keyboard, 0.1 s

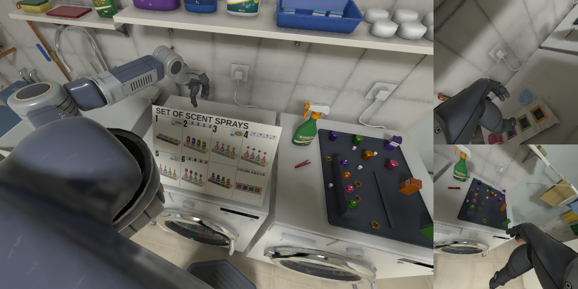R 462 421 -48, 0 100 0, 63 0 78, 96, tips 15 -12 123, 21 106 124, 4 106 125, -13 107 122, -28 104 102. L -68 483 604, 0 100 0, -50 0 -87, 46, tips 15 -16 124, 24 -77 125, 6 -77 125, -10 -40 66, -21 -39 59. Base. Head 39 52. Camera 676, 0 79 62, 100 0 0

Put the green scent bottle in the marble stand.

L> d20 r7 s10
